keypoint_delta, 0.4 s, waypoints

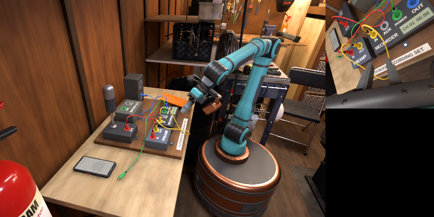R 112 454 760, -57 82 -9, 44 39 81, 28. Camera 596, 1 51 86, 100 -2 0

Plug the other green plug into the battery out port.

R408477404511503488549514433
